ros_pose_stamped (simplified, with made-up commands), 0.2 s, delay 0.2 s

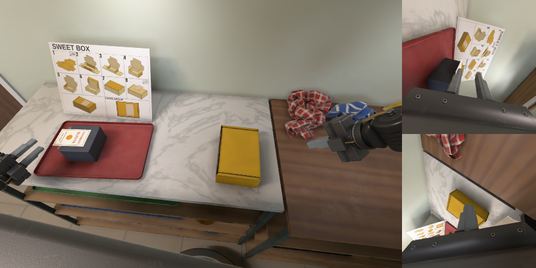R 512 -256 182, 32 41 -85, -64 -57 -52, 0. L 377 636 115, 99 -12 -11, 11 -1 99, 30. Base. Head 11 53. Camera 123 14 670, 59 11 -80, 19 -98 0
right_pose: {position: {x: 0.5119, y: -0.2555, z: 0.1816}, orientation: {x: -0.883, y: 0.381, z: -0.068, w: 0.264}}
right_gripper: {position: 0.0000}
left_pose: {position: {x: 0.3775, y: 0.6360, z: 0.1152}, orientation: {x: 0.557, y: 0.495, z: 0.442, w: 0.500}}
left_gripper: {position: 0.0300}
base: {forward: 0.0000, left: 0.0000, turn_left: 0.000}
head: {pan: 0.190, tilt: 0.923}

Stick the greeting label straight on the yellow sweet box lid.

right_pose: {position: {x: 0.5122, y: -0.2558, z: 0.1814}, orientation: {x: -0.883, y: 0.381, z: -0.068, w: 0.264}}
right_gripper: {position: 0.0002}
left_pose: {position: {x: 0.3832, y: 0.6339, z: 0.1034}, orientation: {x: 0.557, y: 0.495, z: 0.442, w: 0.500}}
base: {forward: 0.0002, left: 0.0000, turn_left: 0.000}
